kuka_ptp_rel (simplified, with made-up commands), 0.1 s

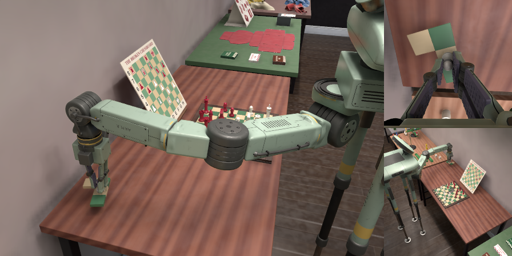R joints -48 97 89 57 84 94 80, 853 211 87, 0 0 -100, -100 0 0, 15. Torso joints 618. Base. Camera 432 868 731, 18 -83 -53, -98 -22 1

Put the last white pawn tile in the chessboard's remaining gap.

GRIP(0.3)
